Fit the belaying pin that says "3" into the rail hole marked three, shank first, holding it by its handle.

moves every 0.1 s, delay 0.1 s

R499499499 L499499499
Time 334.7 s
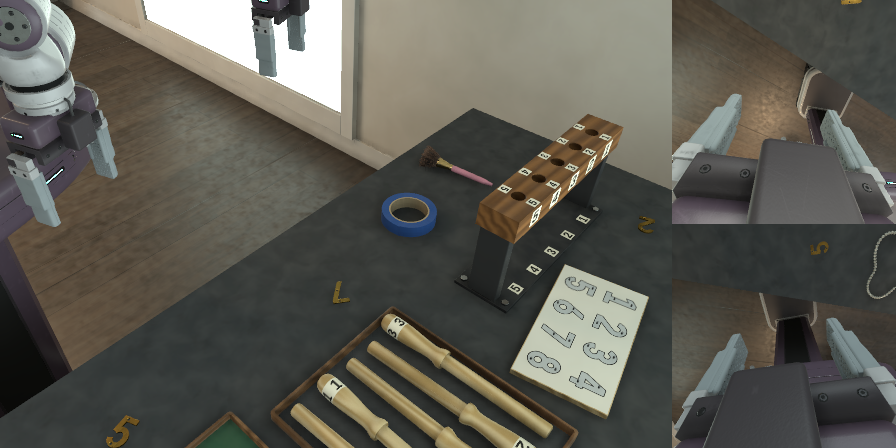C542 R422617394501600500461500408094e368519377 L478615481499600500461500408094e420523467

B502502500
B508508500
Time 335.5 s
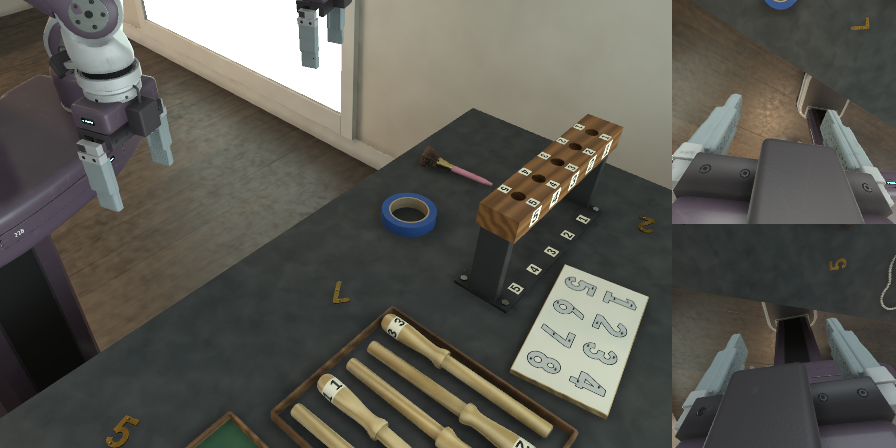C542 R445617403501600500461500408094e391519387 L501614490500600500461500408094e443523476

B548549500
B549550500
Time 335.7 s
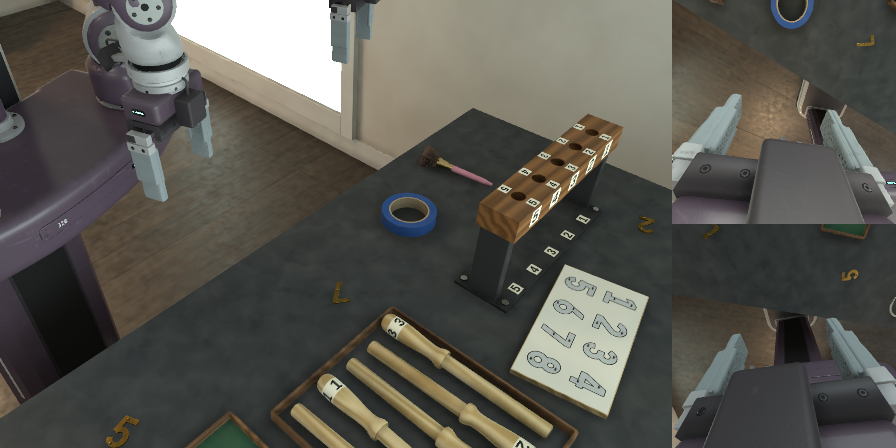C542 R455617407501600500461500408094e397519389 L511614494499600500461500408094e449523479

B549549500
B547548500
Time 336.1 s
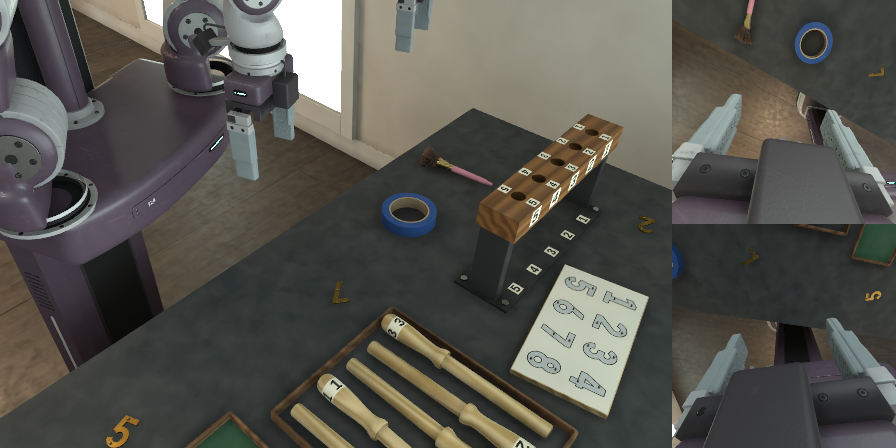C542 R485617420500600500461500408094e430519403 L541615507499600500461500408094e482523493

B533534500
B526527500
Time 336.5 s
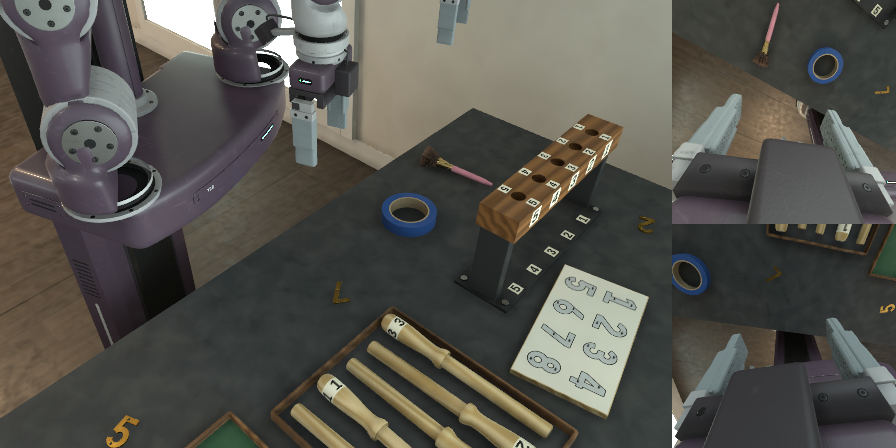C542 R499617426500600500461500408094e442519408 L555615513499600500461500408094e494523498

hold
hold
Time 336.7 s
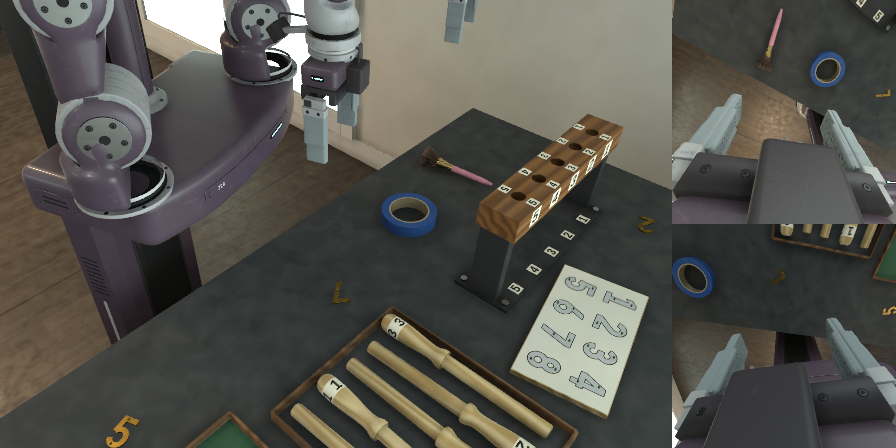C542 R501617427500600500461500408094e446519410 L557615514499600500461500408094e498523499

hold
hold
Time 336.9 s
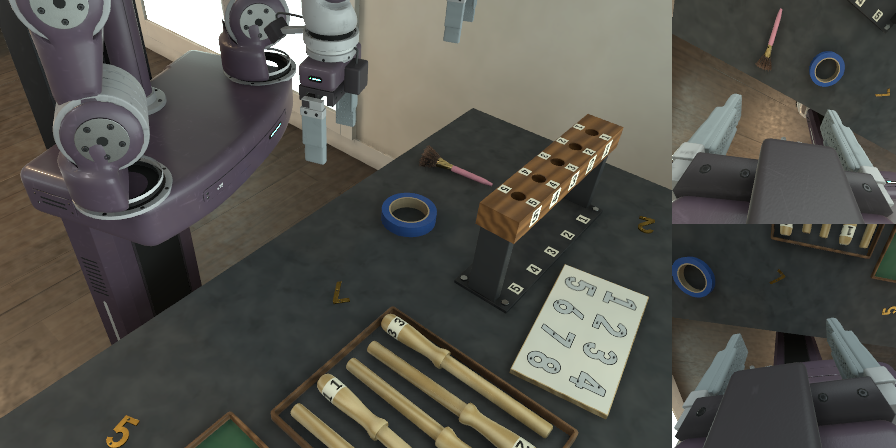C542 R500617426501600500461500408094e446519410 L556614513500600500461500408094e498523499

hold
hold
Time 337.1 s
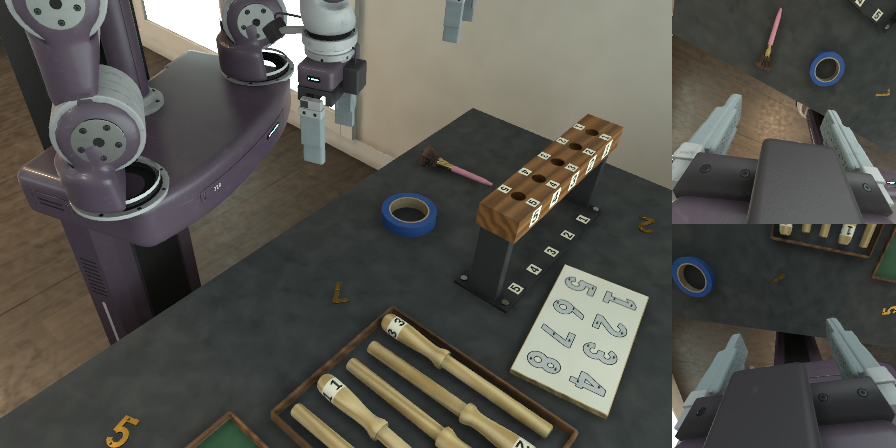C542 R500617426501600500461500408094e446519410 L556614514499600500461500408094e498523499

hold
hold
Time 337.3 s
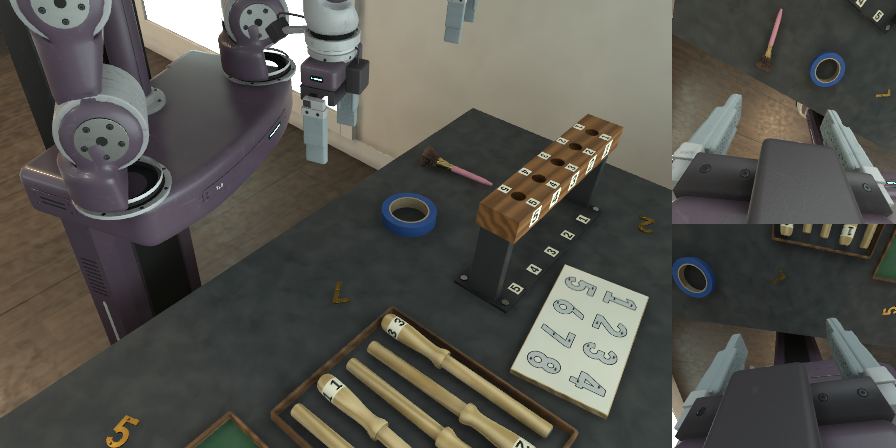C542 R501617427500600500461500408094e446519410 L557615514499600500461500408094e498523500

R505507493498502499460 L498498499499501498500
R514517486497505497460 L500499499498502496500
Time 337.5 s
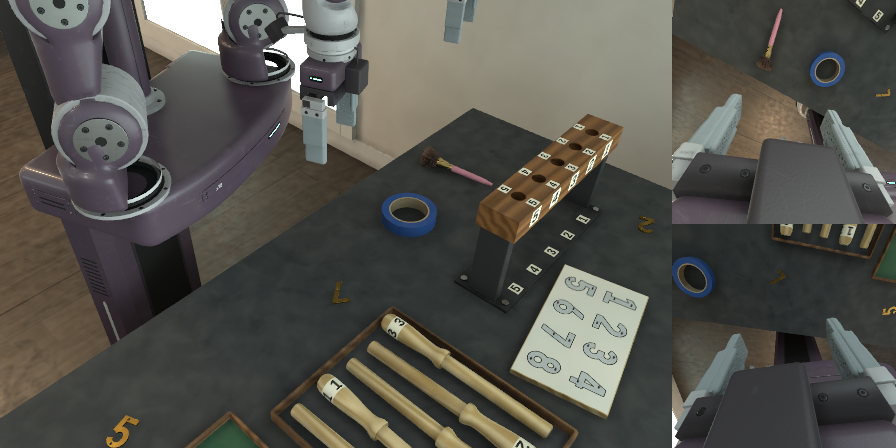C542 R501617426501600499461500408094e446519410 L557614514500600500461500408094e498523499

R522526480495507496460 L501499498496504494500
R527530476495508495482 L501499497495504492500
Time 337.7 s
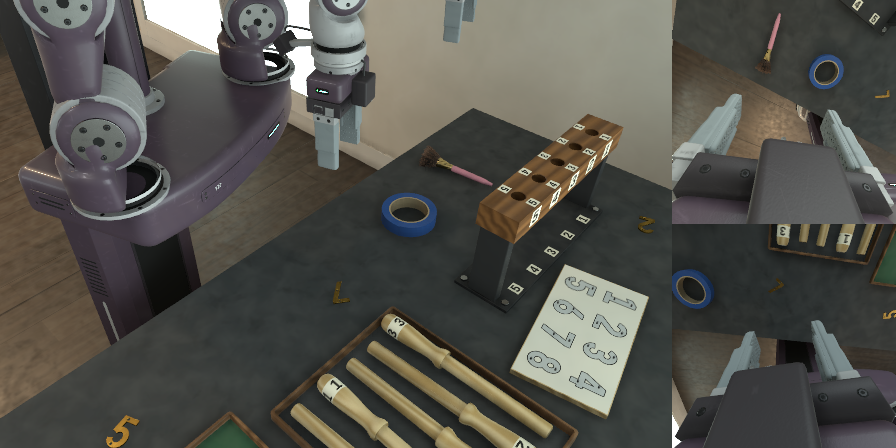C542 R505622423503600497457498410053e450521410 L557615514503600498459499409094e497523500

R529533474495508495500 L501499498495504491500
R529533474495507494500 L501498498496505492500
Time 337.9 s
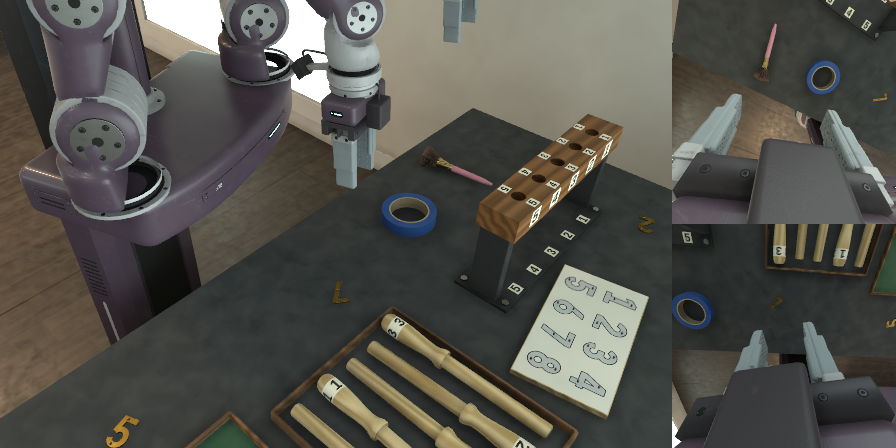C542 R512630417506600492450496413044e460525411 L557615513511599493455498411094e494522500

R529533474495507494500 L500498497495505492500
R529533474496507494500 L500498497495505491500
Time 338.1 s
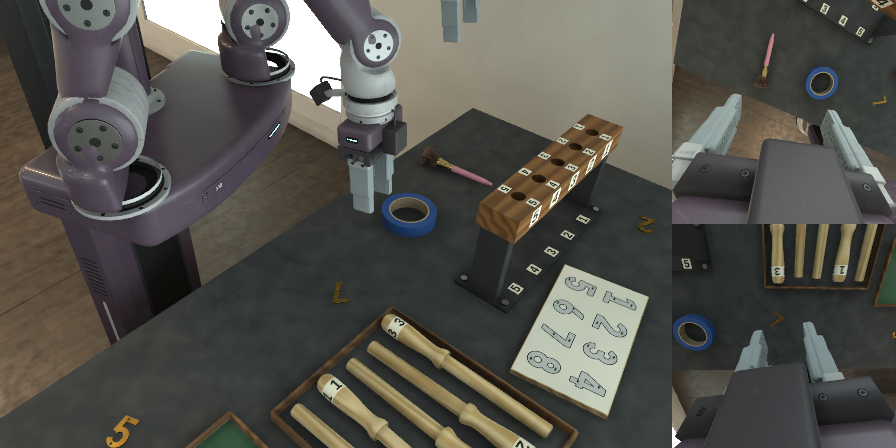C542 R517636413508599489447495415044e464527411 L558614513514599491453499412094e493521500

R529533474497506494500 L500498498495504491500
R528533474498505495500 L500497498495504492500
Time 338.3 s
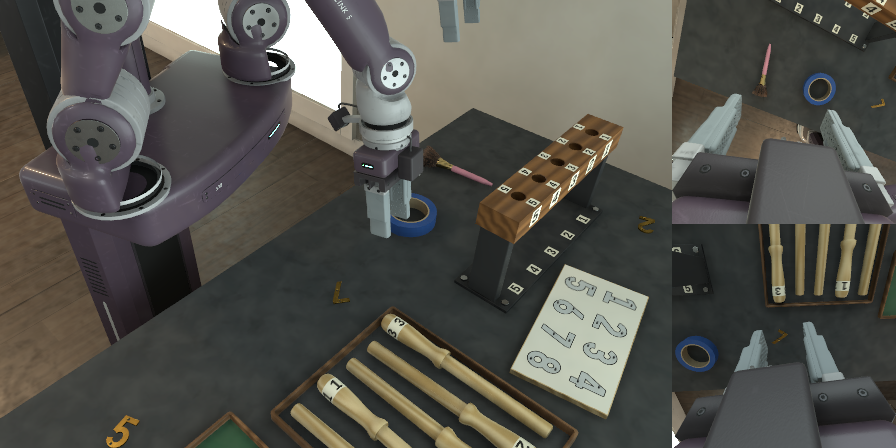C542 R524643408510599487443495418044e472531410 L558614512520597486450499414094e492521501

R528533475498506495500 L500498497495505492500
R528534475499506495500 L500498497495505492500
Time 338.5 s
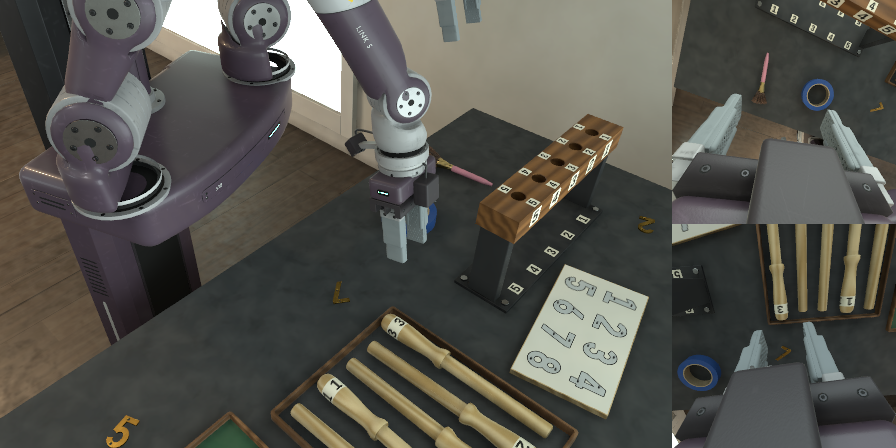C542 R531652402513598485439496421044e482540408 L558614512527595481446498416094e490520501

R526536477500505495500 L500498497495504492500
R522538481500503496500 L500497497495504492500
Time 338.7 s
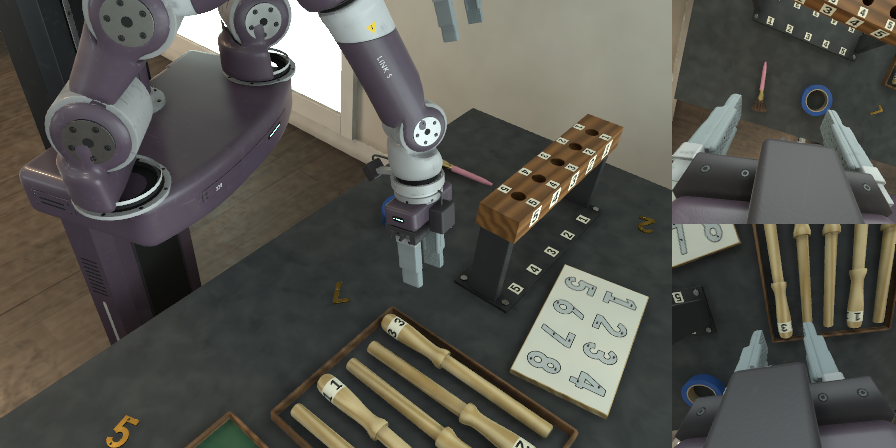C542 R537659397515598485435498424044e488547405 L559614511531592477443499418094e489520502

R513535488500502497500 L500497498496504492500
R506530494 L499498498496504493500
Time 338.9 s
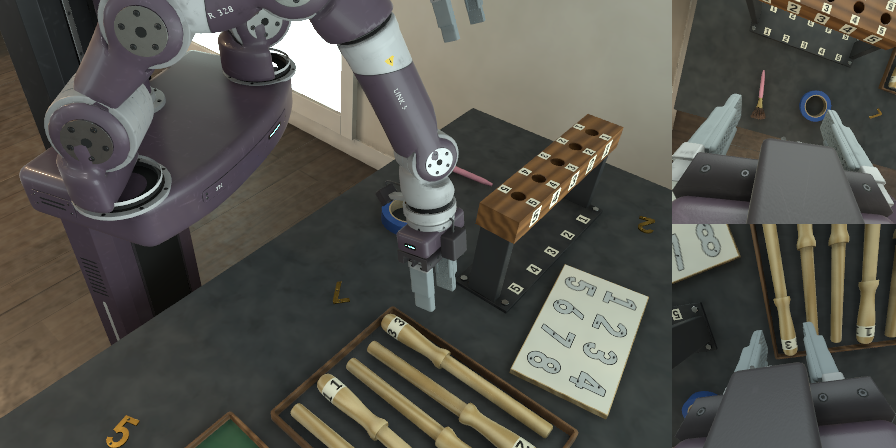C542 R541667394516597484434499425044e493553404 L559614511536589473441499419094e488520502

R501521498500500498500 L499498499497503495500
R499512499 L499498499498502497500
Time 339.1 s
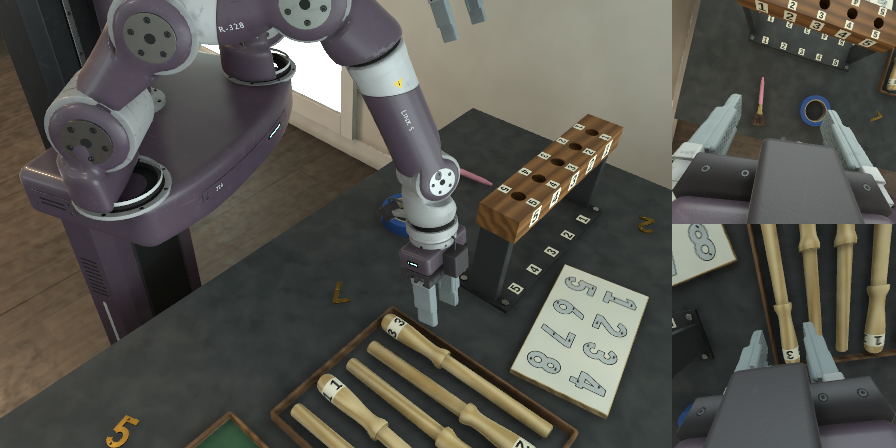C542 R541672394517597484434499425044e495557403 L559614511538587470439500421094e488521503

R499504499
hold
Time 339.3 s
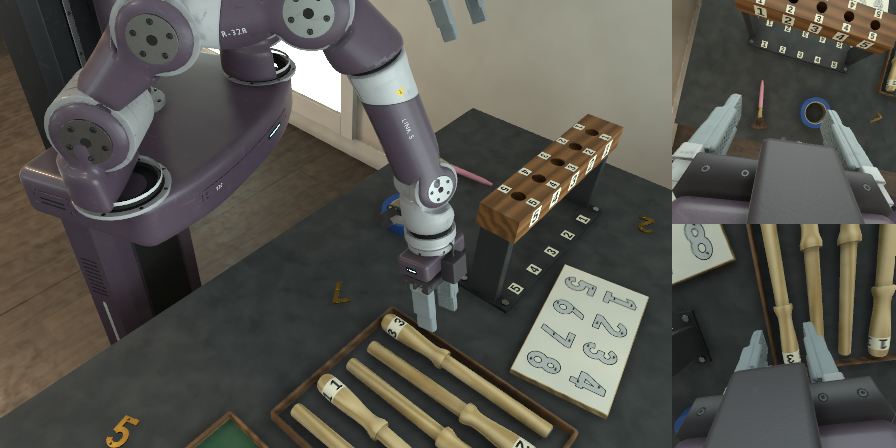C542 R541674394517597484434500425044e495558403 L559613511539587469438500421094e488521503

hold
hold
R499500500
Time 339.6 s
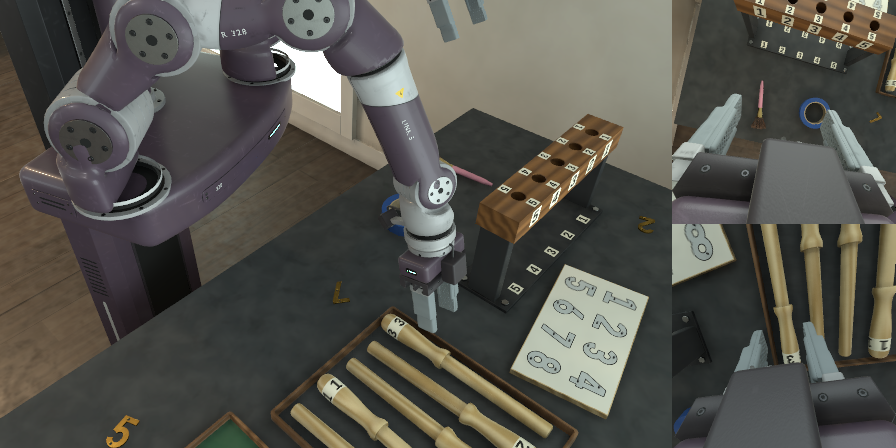C542 R541673394518597484434500425044e495558403 L559613511539587469438500421094e488521503

hold
L497498499
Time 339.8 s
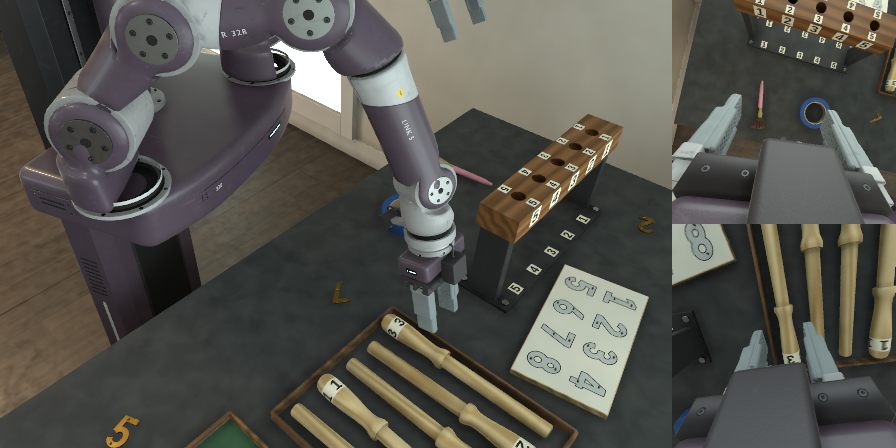C542 R541674394518597484434500425044e495558403 L559613511539587469438500421094e488521503

hold
hold
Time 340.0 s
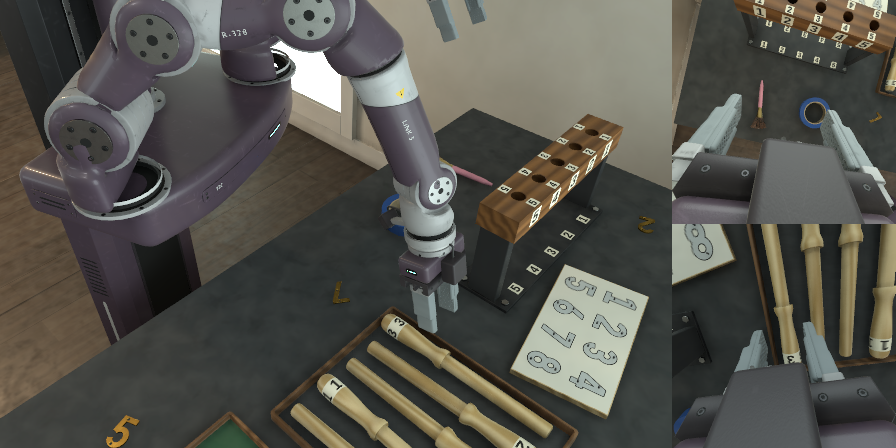C542 R541674394518597484434500425044e495558403 L559613510539587469438500421094e487520503

hold
R500513498501501500495
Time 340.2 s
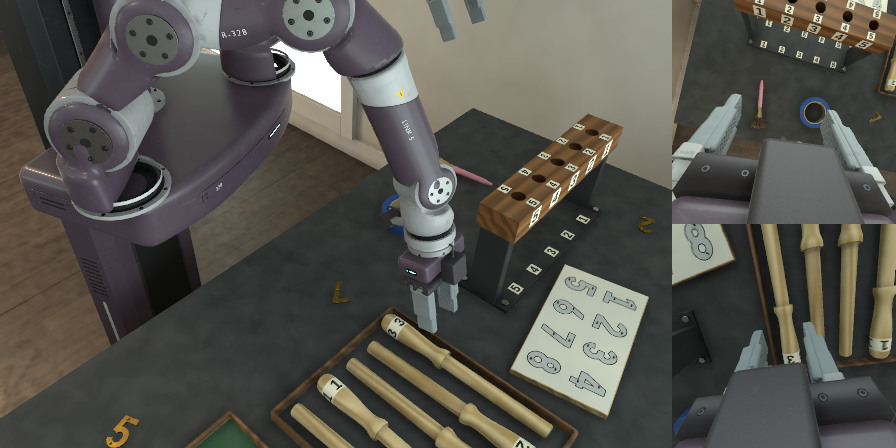C542 R541674394518597484434500425044e495558403 L559613510539587469438500421094e487520503

R501528497
R501536496
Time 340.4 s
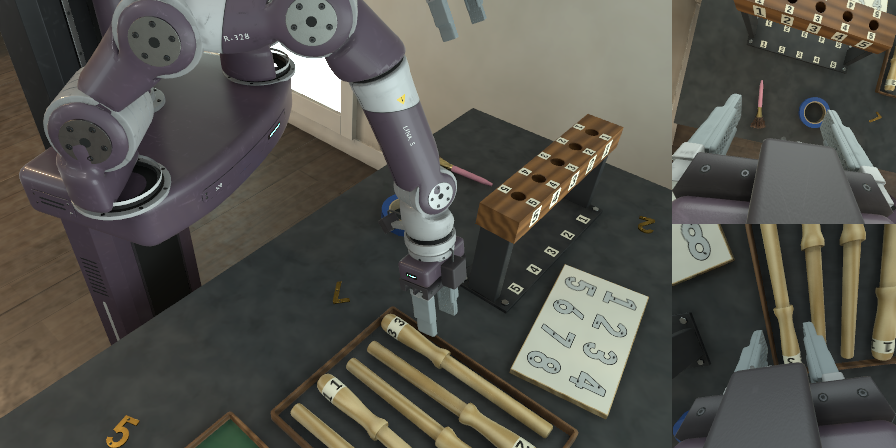C542 R542679393517597485434500425039e497563402 L559613511539587469438500421094e487520503

R502535496
R501529497
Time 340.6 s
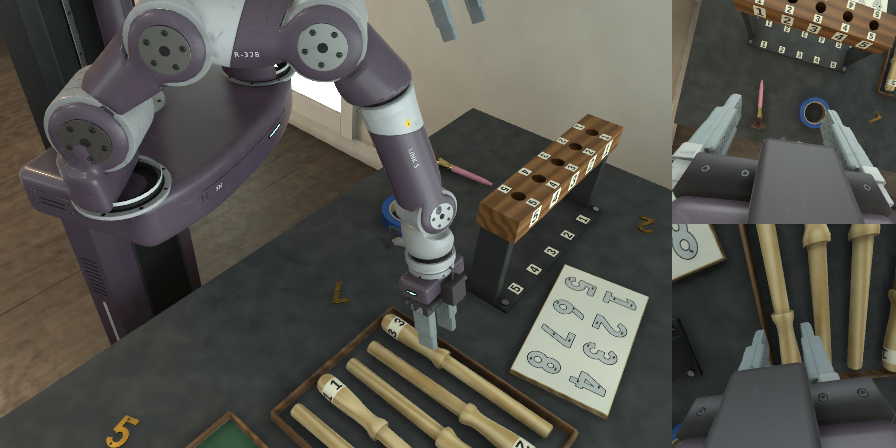C542 R542685393517597485434500425039e498567402 L559613510539587469438500421094e487520503

R499522499
R499515499
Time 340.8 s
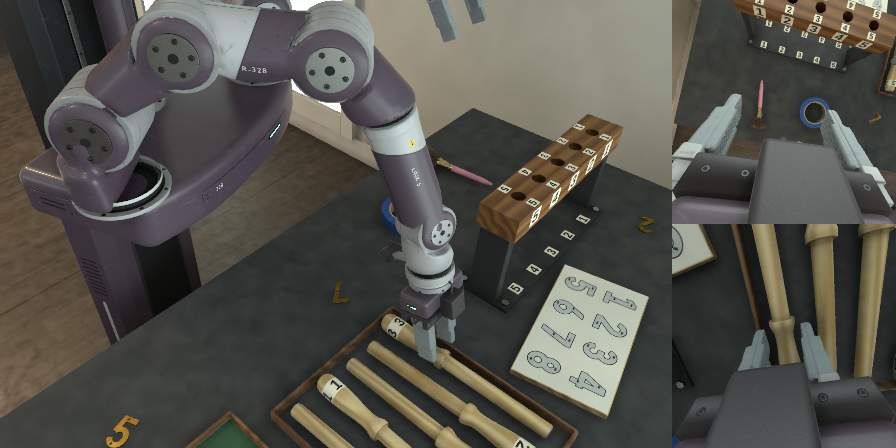C542 R543692392517597485433500425039e500574402 L559613510539587469438500421094e487520503

R499511499
R500507499
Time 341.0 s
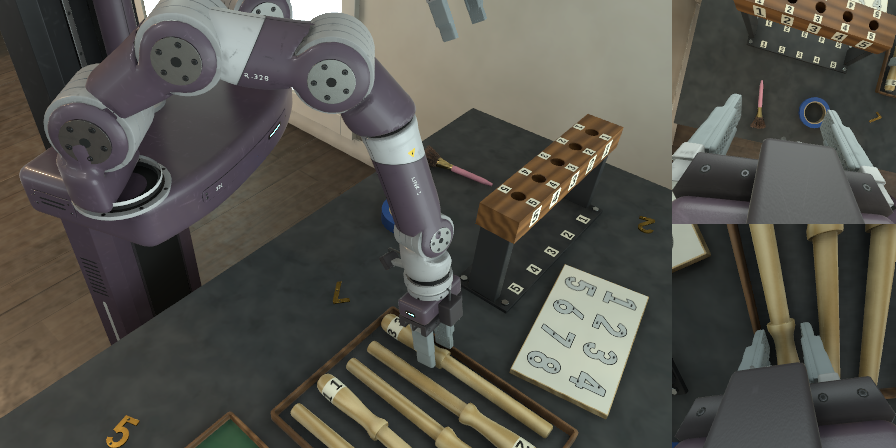C542 R543695392517597485434500425039e501577402 L559613510539587469438500421094e487520503

R499505500
hold
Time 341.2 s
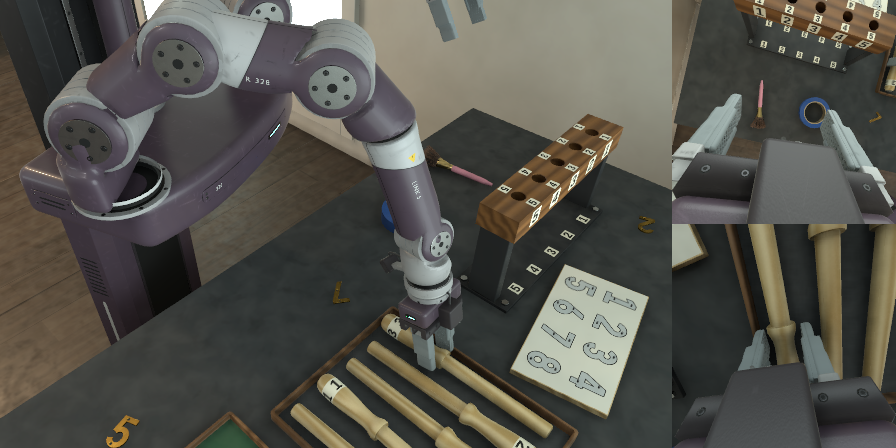C542 R543696392517597485434500425039e501578402 L559613510539587469438500421094e487520503

hold
hold
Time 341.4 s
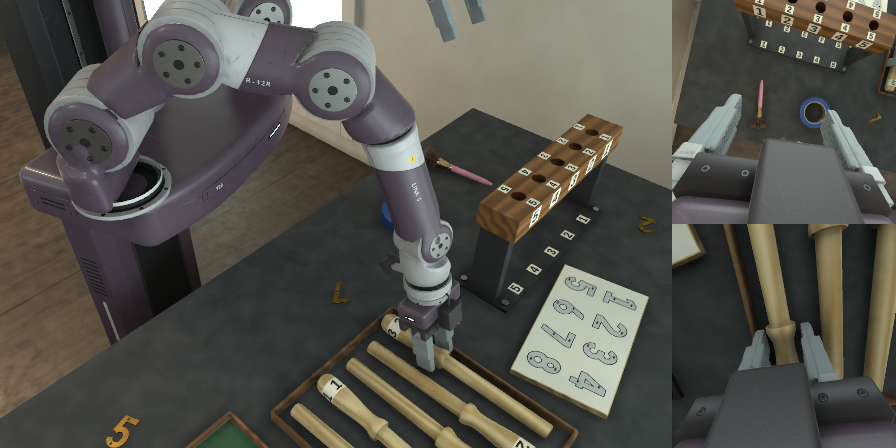C542 R543696392517597485434500425039e501578402 L559613510539587469438500421094e487520503

R499499499500500500461
hold
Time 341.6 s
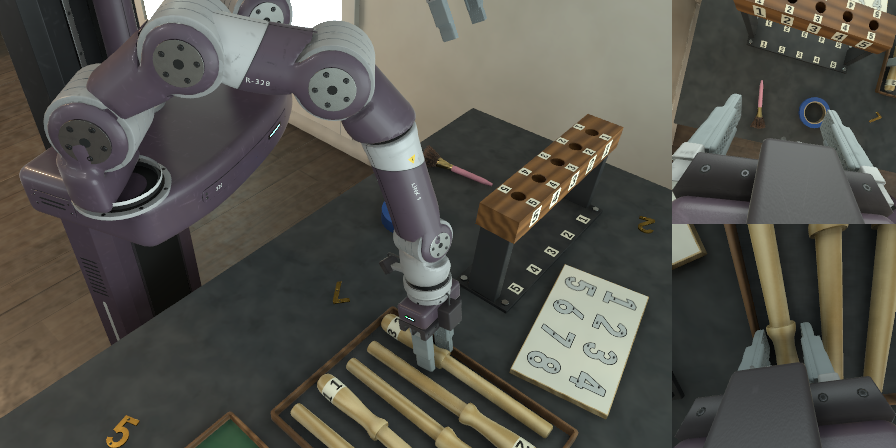C542 R543696392517597485434500425032e501578402 L559613510539587469438500421094e487520503

hold
hold
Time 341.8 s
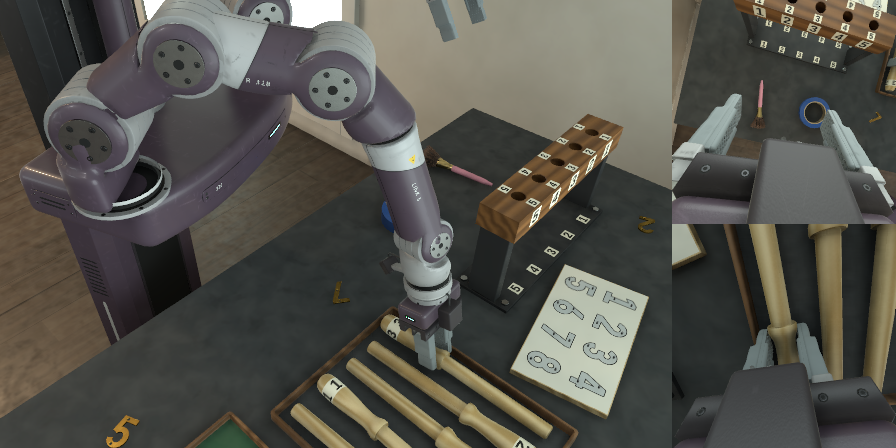C542 R543696392517597485434500425031e501578402 L559613510539587469438500421094e487520503

R499497500
R499485500
R499472500
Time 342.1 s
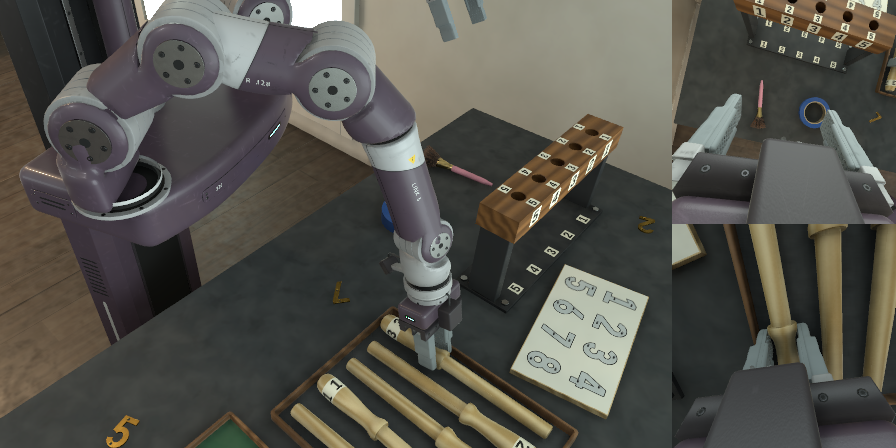C542 R543695392517597485434500425031e500576402 L559613510539587469438500421094e487520503

R499460500
R499456500
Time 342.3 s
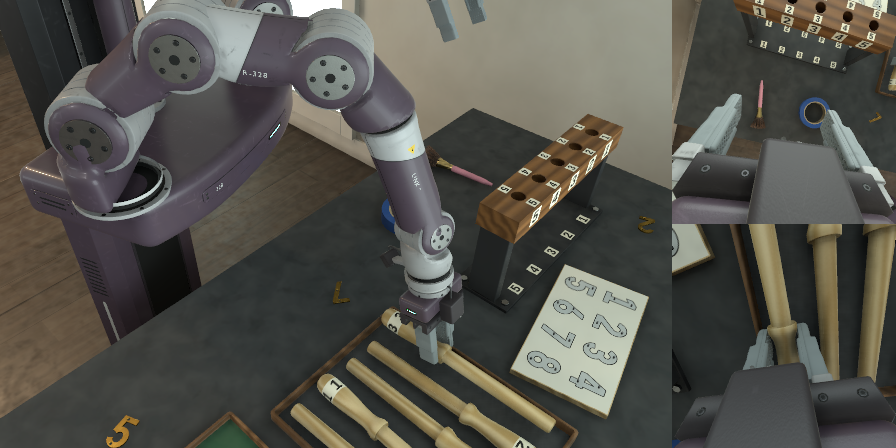C542 R543690392517597485434500425031e500573402 L559613510539587469438500421094e487520503

R499469499
R498488499
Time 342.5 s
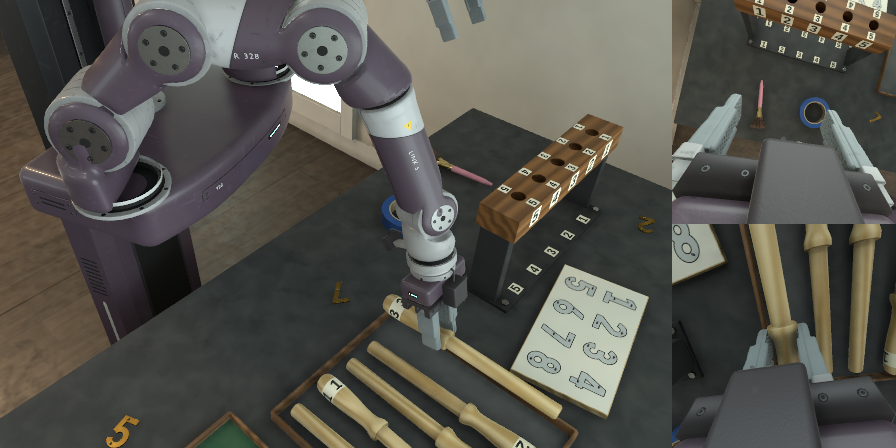C542 R543681393518597485434501425031e498565402 L559613510539587469438500421094e487520503

R499498499
hold
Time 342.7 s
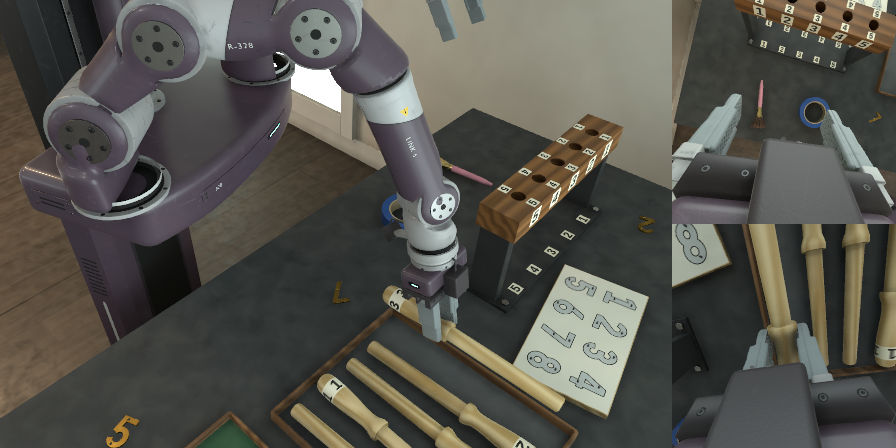C542 R542678392517597485434500425031e497563402 L559613510539587469438500421094e487520503

hold
hold
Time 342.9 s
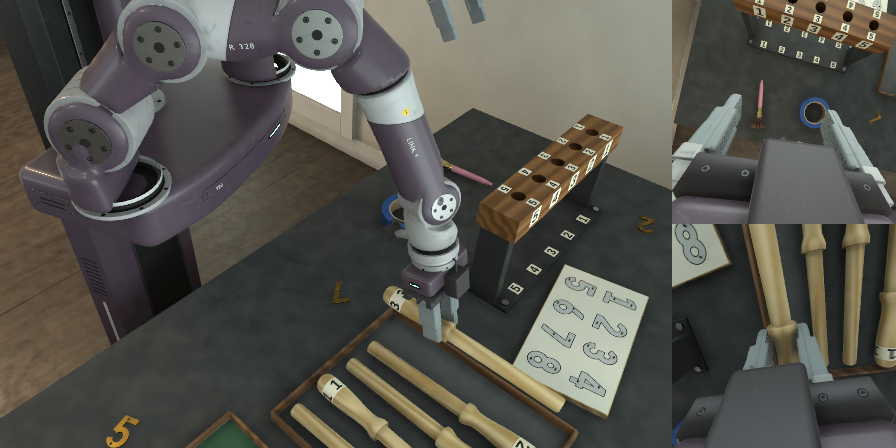C542 R543679392517597485434500425031e497563402 L559613510539587469438500421094e487520503

R498498500
R498498500
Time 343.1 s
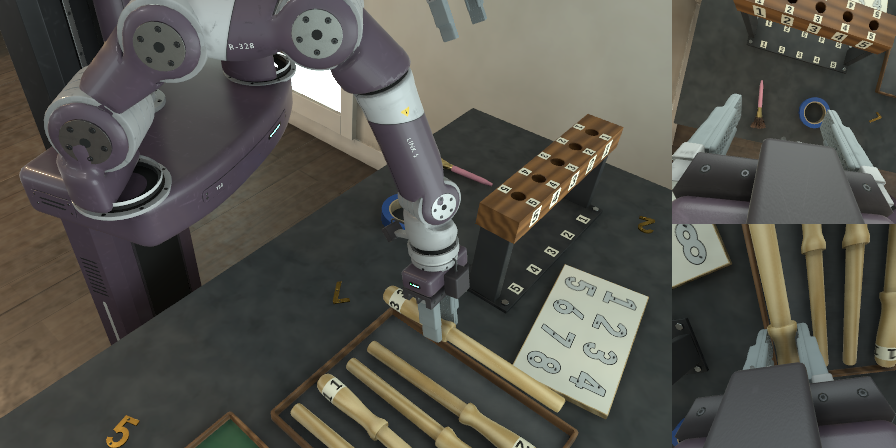C542 R543678392517597485434500425031e497563402 L559613510539587469438500421094e487520503

hold
hold
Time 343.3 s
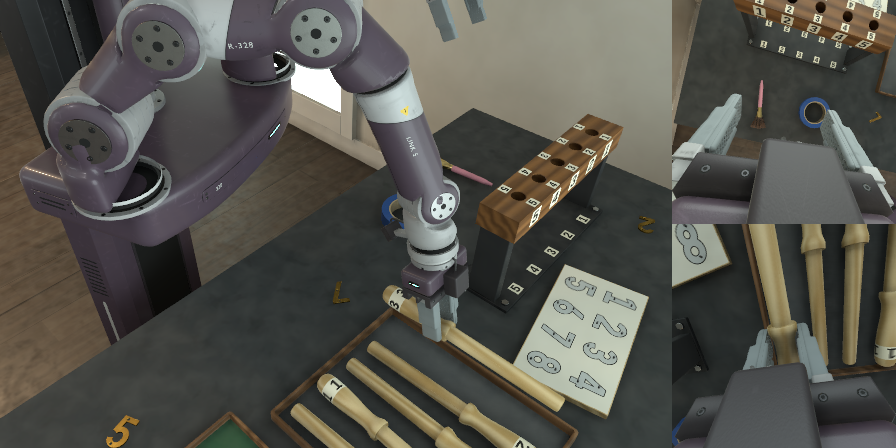C542 R542678392517597485434500425031e497563402 L559613510539587469438500421094e487520503

R503490504502503496500
R507479509505507492500
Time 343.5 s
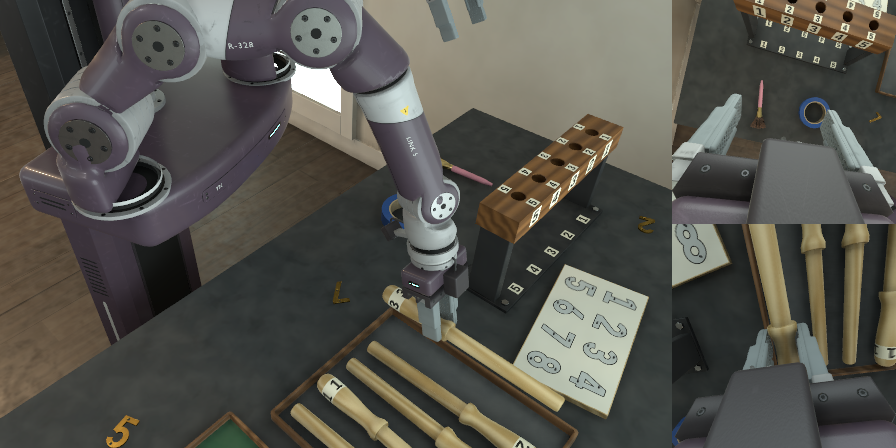C542 R543677393519597486432502426031e496562402 L559613510539587469438500421094e487520503

R512469515508510489500
R515462519511512487500
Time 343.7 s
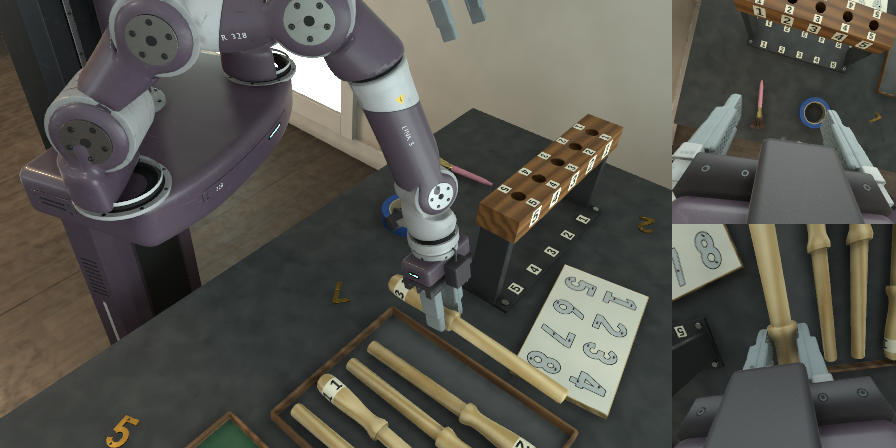C542 R545673395523597488429509430031e495559402 L559613510539587469438500421094e487520503

R519455523513514484500
R522450526514515481500e485466506 Le500501500
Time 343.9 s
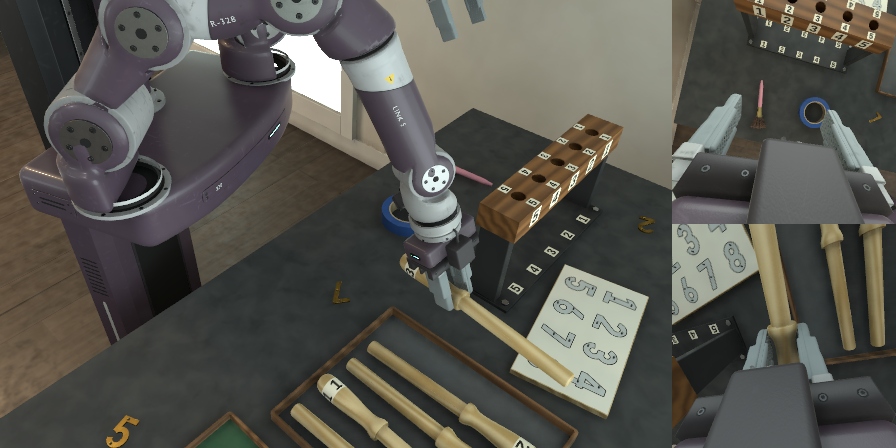C542 R549662401535594495424525441031e490551404 L559613510539587469438500421094e487520503

R524446527514515479500e485466509 Le500502500
R524444528514514478500e481471511
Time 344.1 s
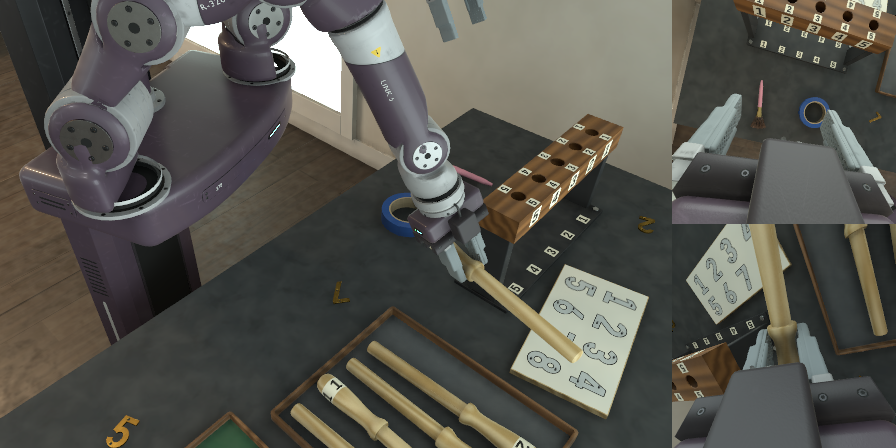C542 R554651406548588501423542453031e487543405 L559613510539587469438500421094e487521503

R523445529514514479500e479478512
R524445529516513479500e480482511
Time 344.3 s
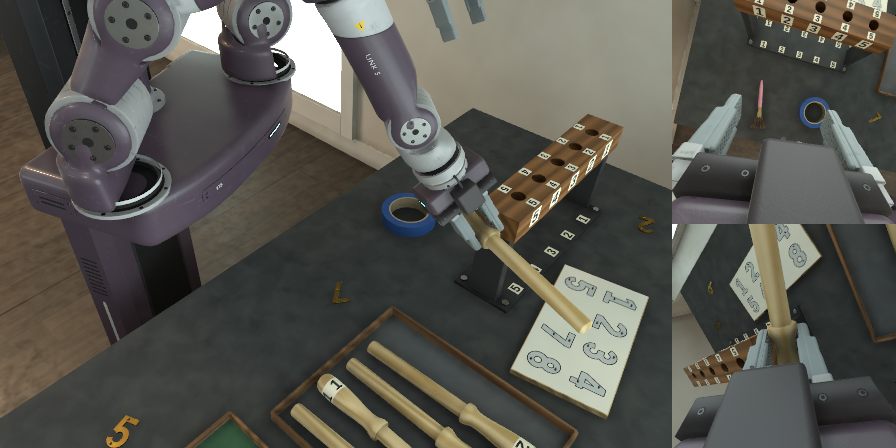C542 R559640412560580504426558466031e482538407 L559613510539587469438500421094e487521503

R523445528518512480500e483485509
R523446528519510480500e485487508
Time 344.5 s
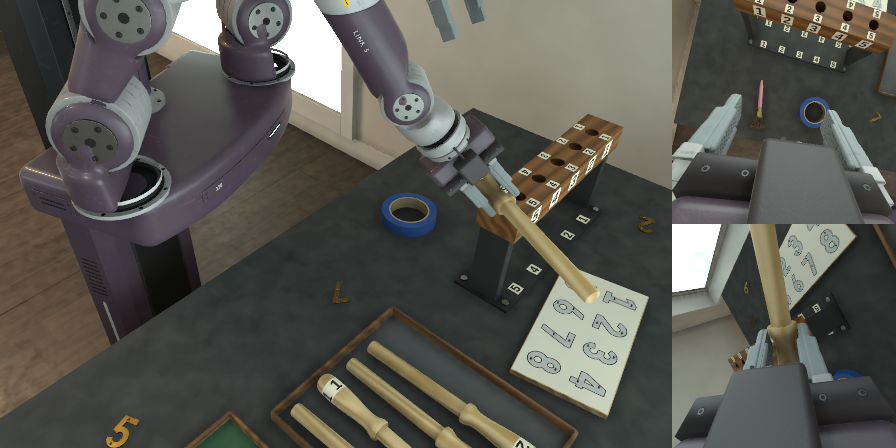C542 R564628419571570508433571481031e478535409 L559613511539587469438500421094e487521503

R522447527520509481500e488491507
R522447527521508481500e490493508
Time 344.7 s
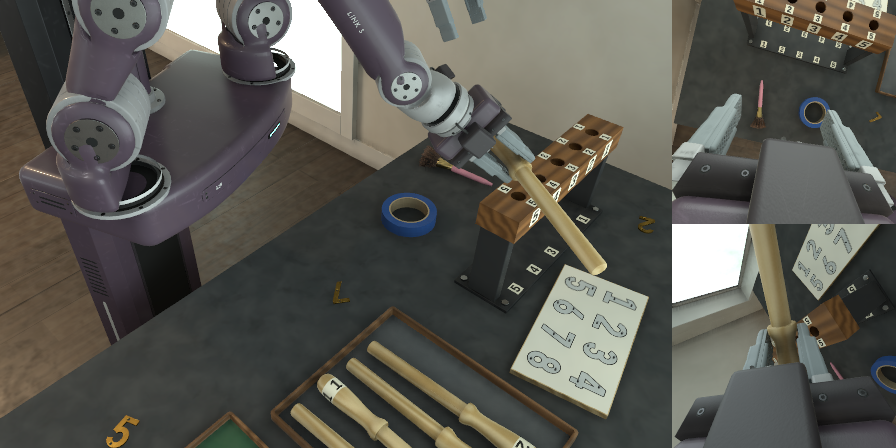C542 R568620423578561511439579492031e477534410 L559613510539587469438500421094e487521503

R521448526521509482500e493495509
R520450525521509482500
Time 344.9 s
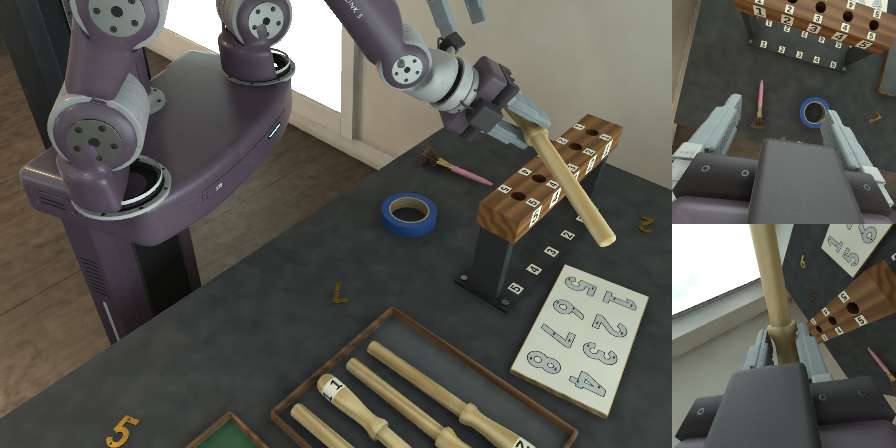C542 R574607430588546514453587513031e474532413 L559613510539587469438500421094e487521503

R520455524521510483500
R520461524521512484500
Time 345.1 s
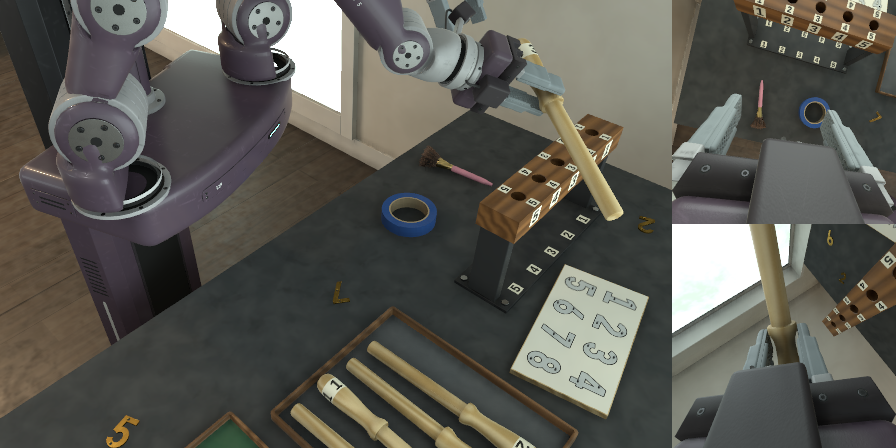C542 R578597436593533514464589530031e474532415 L559613510539587469438500421094e487521503

R519472523521514487500
R518482522522514489500
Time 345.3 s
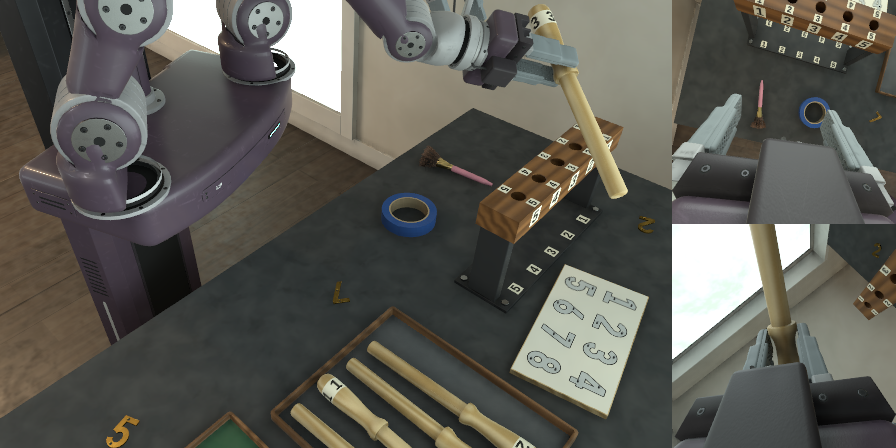C542 R582591441597522509476585547031e475534419 L559613510539587469438500421094e487521503

R516492520523515492500
R515499519523515495500
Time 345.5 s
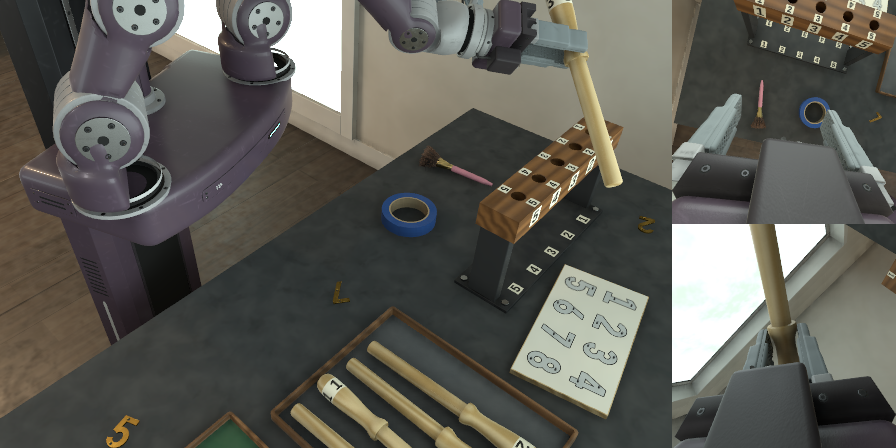C542 R586589445599516502486577563031e478537424 L559613511539587469438500421094e487521503

R514503518523516497500
R513504517524515498500
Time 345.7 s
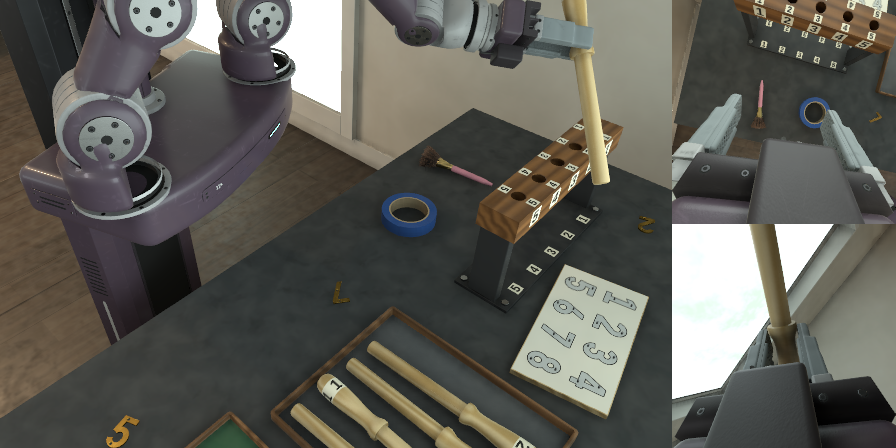C542 R589589449599514494496565576031e481541429 L559613510539587469438500421094e487521503

R512505517524515499500
R511505516524514500500
